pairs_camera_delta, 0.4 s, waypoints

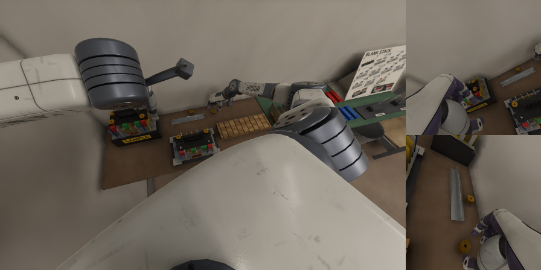R 71 -170 882, -3 49 87, -96 -26 12, 23, tips 15 21 124, 15 73 125, 7 43 74, -10 40 66, -22 39 59. L -144 -70 400, 0 48 88, 41 80 -44, 15, tips 15 -26 124, 15 -68 126, 7 -44 74, -10 -40 66, -22 -39 59. Base. Head -38 61. Camera 733, 0 -48 -87

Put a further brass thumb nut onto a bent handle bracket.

R: position x=-2 y=+13 z=+20 rotation rx=+0.9 ry=+0.1 rz=-0.1 grip=-1 thumb thumb_x=+0 thumb_y=+0 thumb_z=+0 middle middle_x=+0 middle_y=+0 middle_z=+0 ring ring_x=+0 ring_y=+0 ring_z=-1 little little_x=+0 little_y=+0 little_z=+0 | L: position x=+0 y=+0 z=-1 grip=-1 thumb thumb_x=+0 thumb_y=+0 thumb_z=+0 index index_x=+0 index_y=+1 index_z=+0 middle middle_x=+0 middle_y=+0 middle_z=-1 ring ring_x=+0 ring_y=+0 ring_z=+0 little little_x=+0 little_y=+0 little_z=+0
